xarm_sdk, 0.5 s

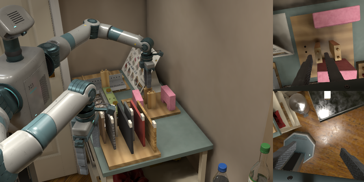R 439 -282 380, 0 0 -100, 0 -100 0, 128. L 483 642 152, 0 0 -100, 49 -87 0, 35. Base. Camera 785 -1100 1146, -18 84 -51, 98 19 -4
right.set_servo_cartesian([438.9, -281.7, 379.7, -180.0, 0.1, 0.0])
right.set_gripper_position(850)
left.set_servo_cartesian([482.7, 641.6, 152.2, 179.9, -0.2, 29.1])
left.set_gripper_position(231)
base.move(0.0, 0.0, 0.0)

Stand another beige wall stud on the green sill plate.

right.set_servo_cartesian([439.2, -281.6, 379.6, -180.0, 0.1, 0.0])
left.set_servo_cartesian([482.7, 641.3, 112.1, 179.9, -0.3, 29.1])
base.move(-0.1, 0.1, 0.0)
